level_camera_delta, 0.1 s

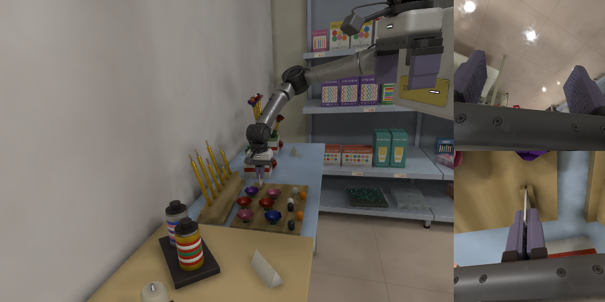R 95 456 1082, 0 100 0, -95 0 32, 2. L 298 59 507, 0 100 0, -1 0 100, 94. Base. Camera 525, -3 30 95, 100 9 0

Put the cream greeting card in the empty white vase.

R504468514500500500503 L500500500 B500500500
